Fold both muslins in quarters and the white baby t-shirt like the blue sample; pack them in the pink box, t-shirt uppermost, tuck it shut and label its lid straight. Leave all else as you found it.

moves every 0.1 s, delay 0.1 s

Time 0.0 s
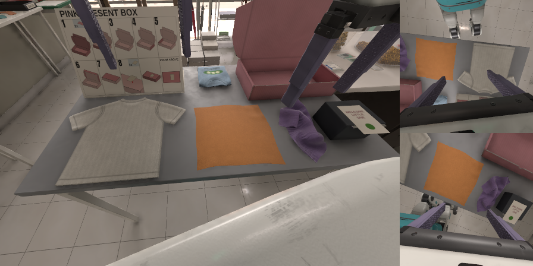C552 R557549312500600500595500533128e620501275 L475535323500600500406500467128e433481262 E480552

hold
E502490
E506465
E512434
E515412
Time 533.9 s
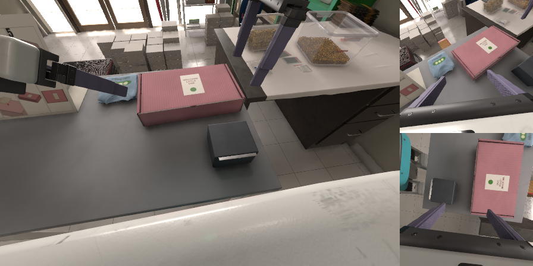C556 R528556338484599494485504599128e596520305 L439558324521577560594500467127e368508234 E490556

hold
hold
hold
hold
hold
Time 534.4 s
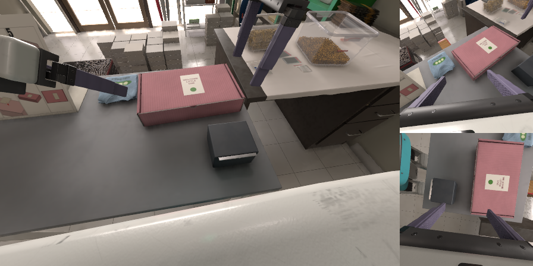C556 R528556338484599494485504599128e596520305 L439558324521577560594500467127e368508234 E490556

done
